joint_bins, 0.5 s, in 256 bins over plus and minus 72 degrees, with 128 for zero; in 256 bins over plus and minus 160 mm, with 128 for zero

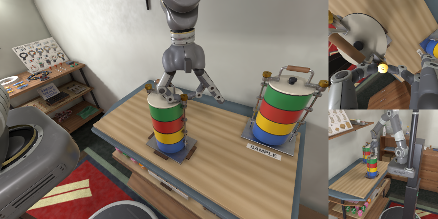R joints 17 16 -9 119 -11 53 5, 464 -190 290, -1 0 -100, 68 -73 -1, 19, tips 0 -24 158, 30 108 171, 0 19 159, -30 108 170. Torso joints 866. Base. Camera 115 -411 582, 58 52 -62, 60 -79 -11

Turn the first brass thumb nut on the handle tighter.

128 128 128 128 128 129 129 7 128 126 129 128 121 131 128 130 129 128 124 130 128 128 128 128
